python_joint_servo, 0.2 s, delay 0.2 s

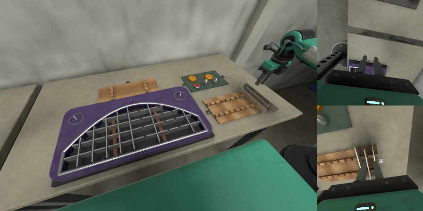R joints 79 93 -73 92 -89 95 -2, 437 -679 951, 0 0 -100, 1 -100 0, 22. L joints 147 83 -119 113 -73 112 -58, 414 481 1107, 0 0 -100, 100 0 0, 22. Torso joints 559. Base. Head -17 50. Camera 126 -23 1345, 61 -19 -77, -29 -96 0
right.servo_j([1.373, 1.630, -1.280, 1.603, -1.553, 1.661, -0.029])
right.gripper.move(0.022)
left.servo_j([2.572, 1.452, -2.086, 1.980, -1.271, 1.962, -1.010])
left.gripper.move(0.022)
torso.move(0.559)
base.move(0.000, 0.000, 0.000)
head.move(-0.296, 0.874)

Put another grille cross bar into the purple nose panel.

right.servo_j([1.336, 1.632, -1.308, 1.560, -1.545, 1.596, -0.066])
